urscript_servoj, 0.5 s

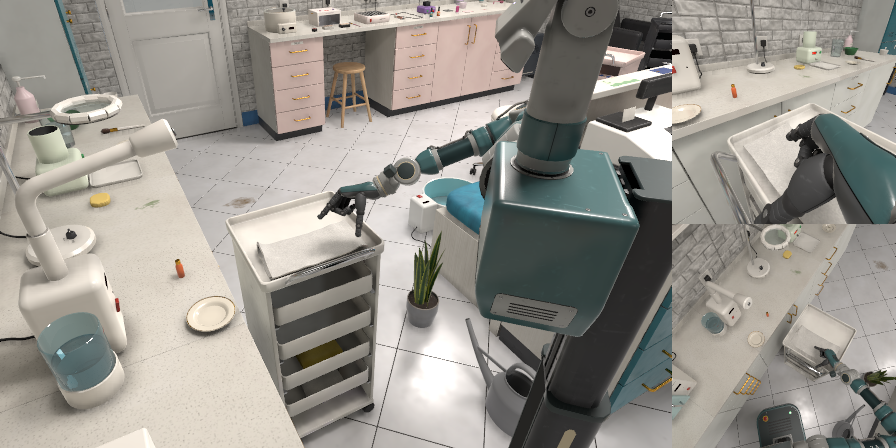R joints -57 76 28 114 105 -8 7, 444 -321 943, 26 58 -77, 96 -19 19, 70, tips 15 -12 123, 15 101 125, 6 43 75, -10 40 66, -22 39 60. Torso joints 753. Camera 150 605 1610, 26 -78 -57, -95 -30 -1
servoj([-1.0025, 1.3332, 0.4926, 1.9892, 1.8320, -0.1381, 0.1227])
rq_move(70)
set_thumb([0.015, -0.012, 0.123])
set_index([0.015, 0.101, 0.125])
set_middle([0.006, 0.043, 0.075])
set_ring([-0.010, 0.040, 0.066])
set_little([-0.022, 0.039, 0.060])
set_torso([0.753])

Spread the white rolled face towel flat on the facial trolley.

servoj([-0.8613, 1.2344, 0.4763, 2.0306, 1.2050, -0.4553, 0.7534])
set_index([0.015, 0.105, 0.124])
set_little([-0.021, 0.038, 0.060])
